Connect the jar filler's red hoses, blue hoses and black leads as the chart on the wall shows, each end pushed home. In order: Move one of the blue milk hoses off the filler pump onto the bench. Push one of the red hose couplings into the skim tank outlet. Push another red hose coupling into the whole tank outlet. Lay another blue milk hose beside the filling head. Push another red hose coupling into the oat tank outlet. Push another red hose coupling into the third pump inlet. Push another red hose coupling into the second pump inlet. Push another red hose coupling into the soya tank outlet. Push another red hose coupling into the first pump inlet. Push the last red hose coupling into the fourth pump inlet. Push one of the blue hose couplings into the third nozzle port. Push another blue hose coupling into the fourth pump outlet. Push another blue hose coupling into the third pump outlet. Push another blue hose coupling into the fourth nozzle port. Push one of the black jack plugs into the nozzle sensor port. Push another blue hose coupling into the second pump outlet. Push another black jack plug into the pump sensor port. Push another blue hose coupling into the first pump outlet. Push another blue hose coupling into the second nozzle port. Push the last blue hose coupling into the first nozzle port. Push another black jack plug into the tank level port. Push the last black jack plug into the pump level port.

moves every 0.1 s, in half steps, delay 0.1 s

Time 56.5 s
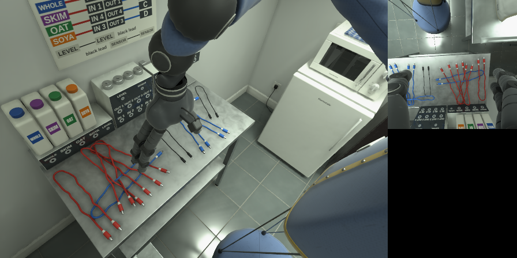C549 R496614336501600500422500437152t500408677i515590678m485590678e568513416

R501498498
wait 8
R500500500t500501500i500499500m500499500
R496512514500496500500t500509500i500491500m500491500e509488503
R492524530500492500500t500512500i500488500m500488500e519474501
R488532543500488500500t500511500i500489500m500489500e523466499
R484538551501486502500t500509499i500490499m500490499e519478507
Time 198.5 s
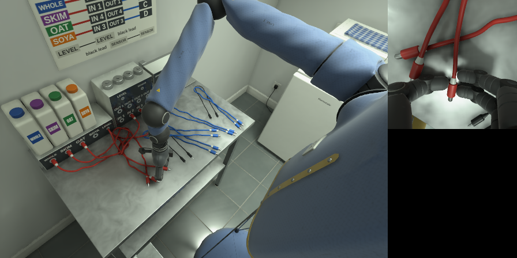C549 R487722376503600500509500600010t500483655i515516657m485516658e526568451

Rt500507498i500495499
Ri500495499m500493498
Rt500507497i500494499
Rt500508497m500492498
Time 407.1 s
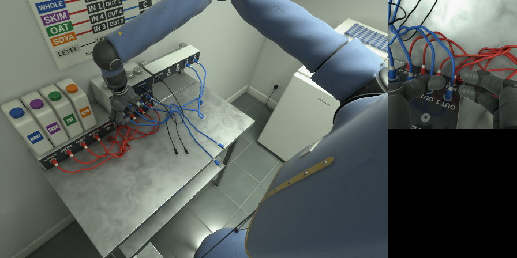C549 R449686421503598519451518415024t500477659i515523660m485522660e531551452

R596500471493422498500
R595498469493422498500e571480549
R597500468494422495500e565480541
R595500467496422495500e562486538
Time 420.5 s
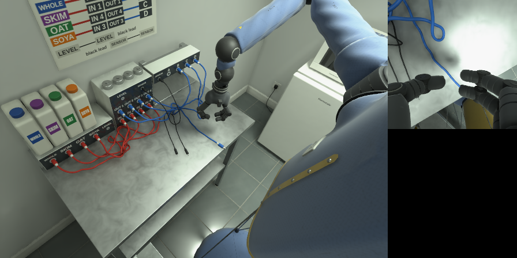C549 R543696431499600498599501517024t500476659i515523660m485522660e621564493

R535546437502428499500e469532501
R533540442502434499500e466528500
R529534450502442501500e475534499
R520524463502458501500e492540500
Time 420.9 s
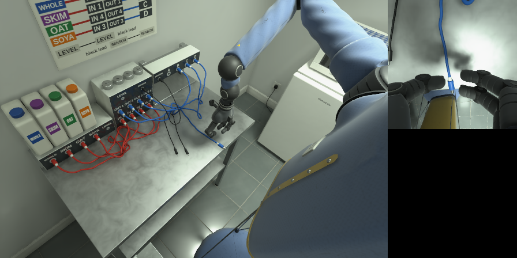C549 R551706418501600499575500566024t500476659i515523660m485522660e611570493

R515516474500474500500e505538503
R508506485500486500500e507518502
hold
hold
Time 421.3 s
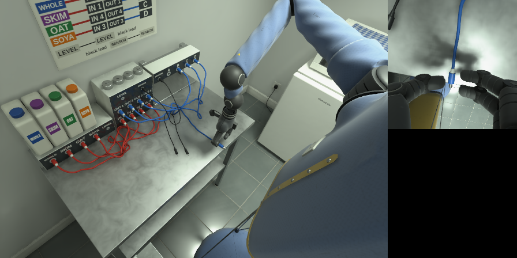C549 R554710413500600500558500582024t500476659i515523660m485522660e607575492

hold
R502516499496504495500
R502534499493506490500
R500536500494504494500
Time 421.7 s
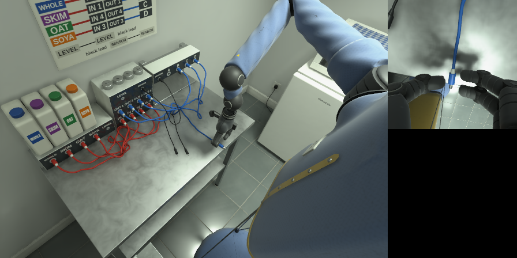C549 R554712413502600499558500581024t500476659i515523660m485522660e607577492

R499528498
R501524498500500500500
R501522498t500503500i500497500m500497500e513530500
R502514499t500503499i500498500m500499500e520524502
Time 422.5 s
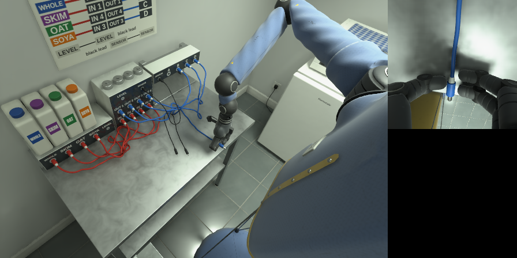C549 R554721414505600496560500580018t500479658i515519659m485520660e608585492

Rt500508496i500494498m500493497
Rt500508496i500493497m500492497
Rt500507497i500494498m500493497
Rt500507498i500494498
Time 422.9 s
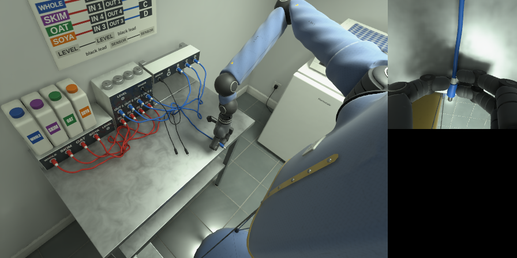C549 R554721414505600496560500580009t500485655i515515658m485516658e608585492

Rt500507497i500494498m500493497
Rt500508497i500494498m500492498
Ri500493497
Rm500491497
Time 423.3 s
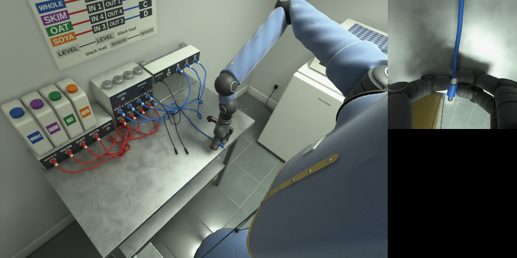C549 R554721413505600496560500580007t500486656i515514658m485516659e608585492

Rt500508496i500493497
Rt500509496i500493497
R501496498m500491496
R499476498496502493500i500493497
R496454501492506488500m500490496
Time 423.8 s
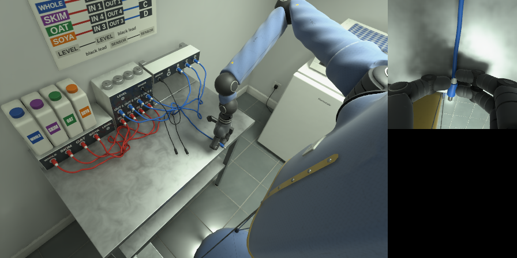C549 R555720413506600496560500580006t500486657i515514659m485516660e608584492

R487438512490522488500
R478430525488542489500
R471428536489558491500e562460504
R468430539489566493500e573466505
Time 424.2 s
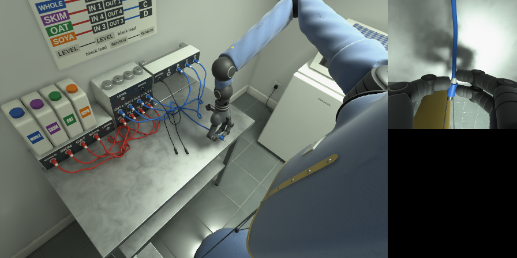C549 R551707417511598486577500564006t500486657i515514659m485516660e613577493

R466426540488570495500e582476500
R469428541488570495500e584482500
R469430541489570497500t500510495i500492496m500490495e585490497
R467434541489570499500e582490496
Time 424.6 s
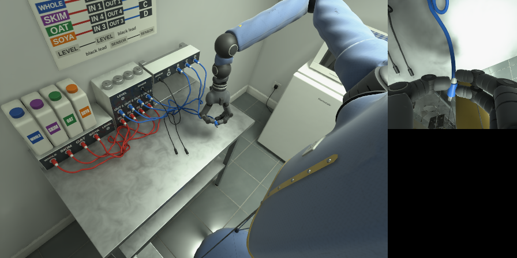C549 R544691427504596473599500516006t500486657i515513659m485516660e629570494

R468446539492568500500
R468454539496570501500
R466464540499570502500
R465470542501568502500
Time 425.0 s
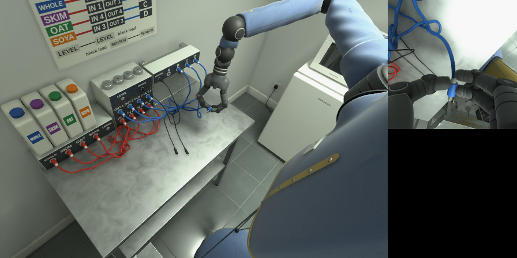C549 R536680436488595471593500462006t500486657i515513659m485516660e645569492

R465478542502570499500e522498496
R464482540504570499500e508494498
R462486539504570499500e496498499
R462486541503570497500e486498502
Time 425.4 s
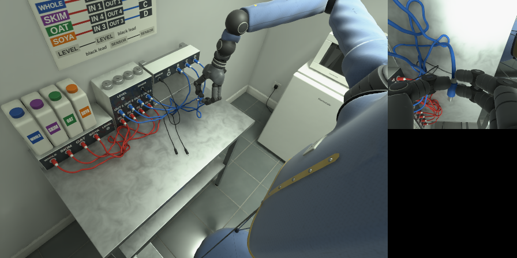C549 R528676446476595482561500421006t500486658i515513659m485516660e649569492

R463486543503570497500e471494502
R464488540503570495500e459490504
R462490539503570495500e449490505
R462488541503570495500e445490504
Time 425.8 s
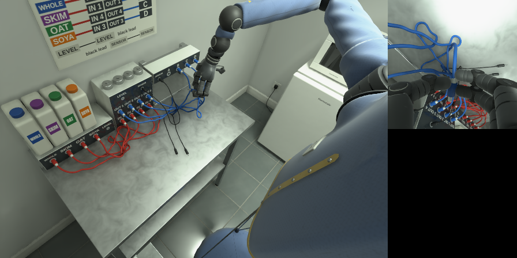C549 R519674457474597497511500401006t500486658i515513659m485516660e642567492

R462488541501570496500e440484502
R458488542500570494500
R457492544498566492500
R454500547497558490500
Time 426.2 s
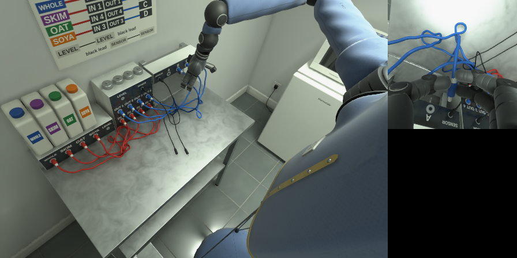C549 R510673467480598509459501409006t500486658i515513659m485516660e628564493

R455512545494538487500e417492494
R454522541491518484500e413474489
R462524532492506486500e428478489
R470518526492500488500
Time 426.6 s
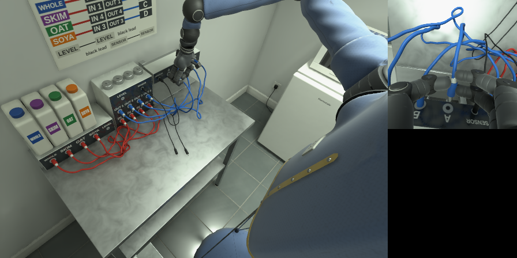C549 R501677478493600507438501422006t500486658i515513659m485516660e610560492

R485508513
R497500503
hold
hold
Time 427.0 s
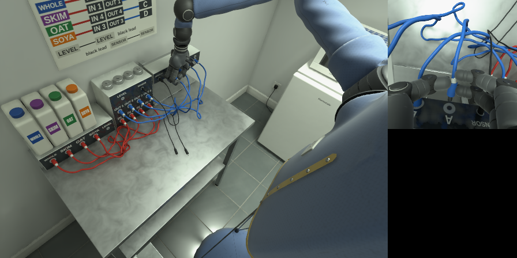C549 R498679481497600504438501421006t500486658i515513659m485516660e603559490

hold
R485494505496500495500e466488491
R474490512493498490500e447470485
R477494513e454480487
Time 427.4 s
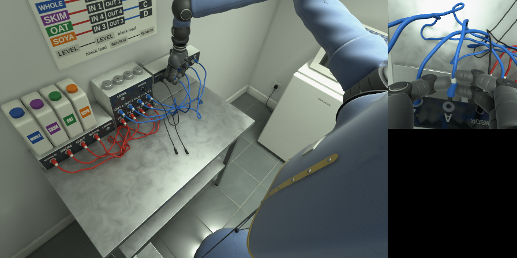C549 R496679482499600502438501421006t500486658i515513659m485516660e600558490

R488502508
R494500506
R497496503
hold
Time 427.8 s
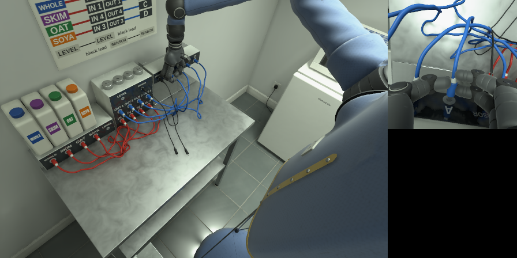C549 R493679484501600501439501421006t500486658i515513659m485515660e595555488

hold
R492498502t500511493i500491495m500488494
R488498508t500513492i500490495
R486496510m500488494
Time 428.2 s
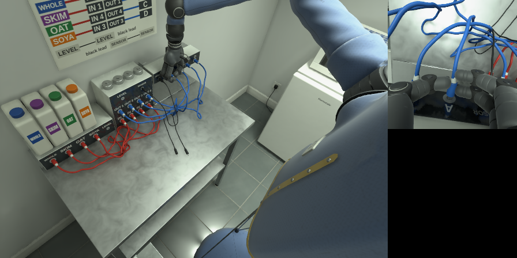C549 R492679485501600501439501421005t500486658i515513659m485515660e594555488

R486498510
R488498508i500490495
hold
hold
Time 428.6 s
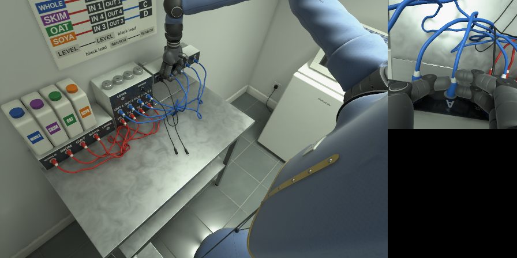C549 R491679486501600501439501421005t500486658i515513659m485515660e592556487

hold
R498498499t500511493i500491495m500489495
R499498496t500503497i500498498m500496498
R501498496t500494500i500506500m500504500
Rt500491501i500509501m500507500
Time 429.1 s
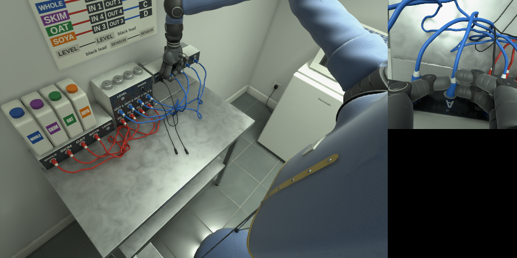C549 R491679486501600501439501421007t500485658i515514659m485515660e593556488

Rt500491501i500509501m500508500
R501496498t500493501i500506501
Rt500498500i500502500m500502500
R503492495
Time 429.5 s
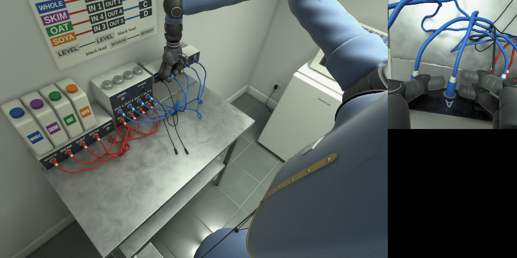C549 R491679486501600501439501421025t500476659i515523660m485522660e592556488

R506478492
R512460484
R525454465500494500500e521476500
R536462445499482498500
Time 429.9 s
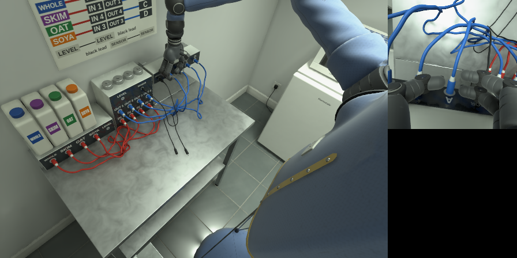C549 R493674484501600501439501421024t500476658i515523660m485523660e595554488

R529486429499460498500
R514508421500438500500
R505520421500430500500e482498495
R503522422499428498500e477496494
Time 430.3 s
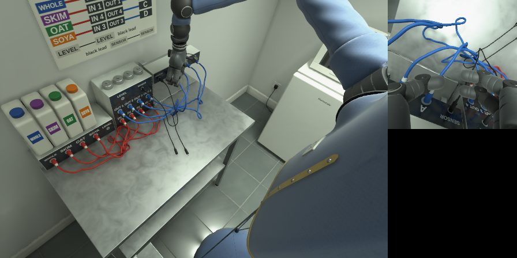C549 R498673469501600501471501404024t500476658i515523660m485522660e598550488

R505522419500426500500e477498494
R507524419500428500500
R505524421500428500500
R505528421498428501500
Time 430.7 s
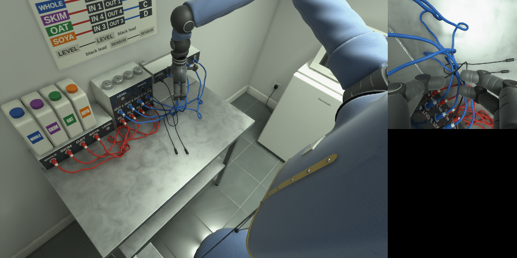C549 R499678452500600502527502404024t500476658i515523660m485522660e592549486

R503532422498430499500e464508492
R503536422499428498500e457508490
R503538420500428500500e454512487
R505542419500428500500e452516485
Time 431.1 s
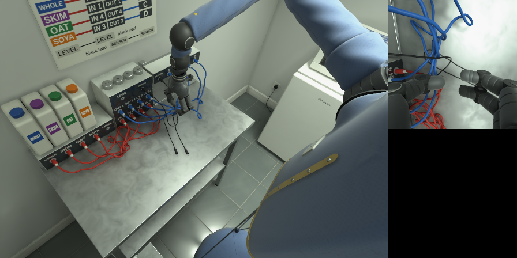C549 R499686435500600501573501432024t500476658i515523660m485522660e583550484

R505546421498428501500e452520485
R505552421498426501500
R503554422500428500500
R506554423500432500500
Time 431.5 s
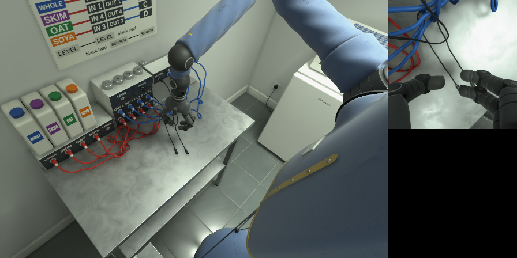C549 R500698418500600500598500482024t500476658i515523660m485522660e570553479

R504548432500440500500e447528478
R503540443500448500500e454522478
R502528458498460501500e471518486
R504518472498474501500
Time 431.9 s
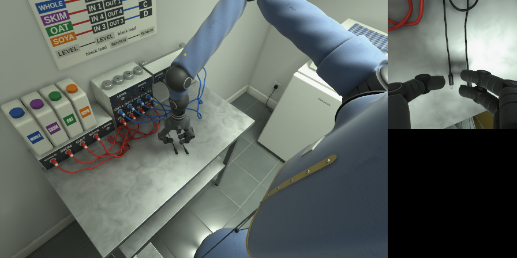C549 R501708404500600500597499526024t500476658i515523660m485522660e557559473

R502508485500488500500
hold
hold
hold
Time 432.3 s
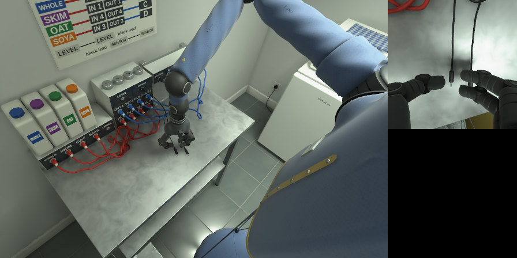C549 R501710402500600500594499534024t500476658i515523660m485522660e554561472

R498516501500494500500e510536512
R497534503500488500500e516564518
R497540503e510560512
R498536499501498502500e501538504
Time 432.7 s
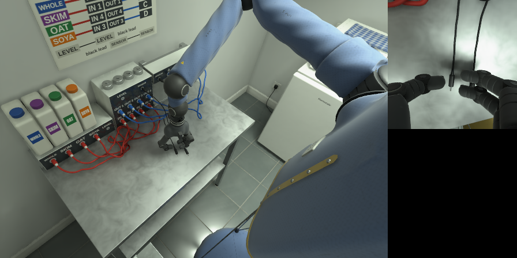C549 R500715402501600500592499539024t500476658i515523660m485522660e555567473

R491522492501504502500
R484510490500510500500
R483508491500510500500
R486506494501508502500
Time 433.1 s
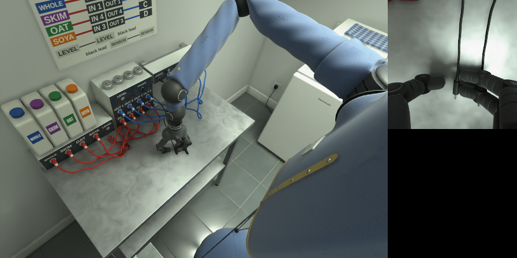C549 R498720402501600499594500535024t500476658i515523660m485522660e553573473

R494504495
hold
Rm500500501
Rt500505500i500497501m500497501
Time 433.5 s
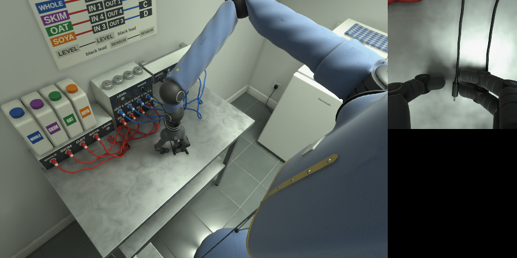C549 R497721401500600500595500532024t500476658i515522659m485522659e552574472

Ri500496501m500496501
Ri500496501m500496501
R499500498t500503500i500496500m500495500
Rt500503500i500495500m500495500
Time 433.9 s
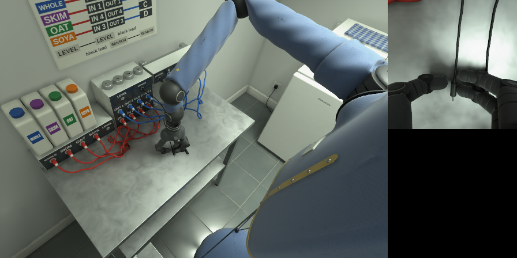C549 R497721401500600500595500532015t500481658i515519660m485519660e552574472

Rm500495500
Rt500503501i500496501m500496501
Rt500503501i500496501m500496501
Rt500504500i500496500m500496500
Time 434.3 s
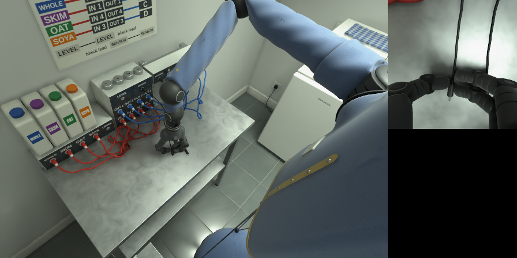C549 R496721401500600500595500532007t500484659i515514660m485514660e552574472

Rt500498500i500495500m500501500
Ri500495500
Ri500495500
Ri500495500
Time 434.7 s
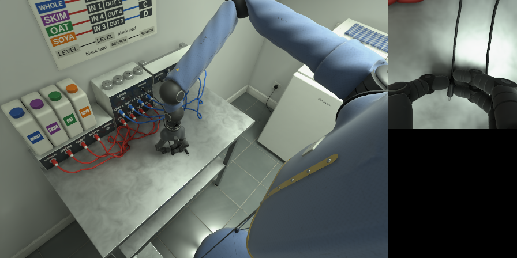C549 R496721401500600500595500532006t500483659i515509660m485513660e552574472

Ri500495500
Ri500495500
Rt500502500i500500499m500499500
Rt500505498i500499499m500497499
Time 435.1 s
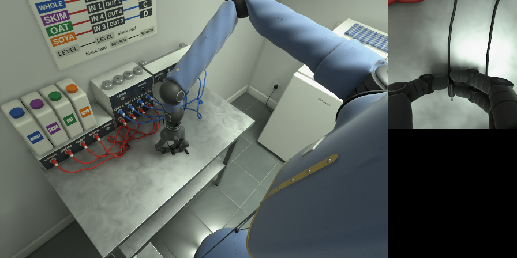C549 R496721401500600500595500532005t500482659i515505660m485514660e552574472

Rt500507497i500498498m500495498
hold
hold
Rt500505498
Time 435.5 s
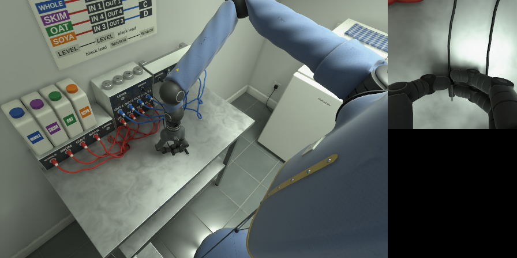C549 R496721401500600500595500532002t500485658i515506659m485513659e552574472

hold
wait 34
R499474498498502499500
R495448497493506498500
R483438499491526498500i500496498
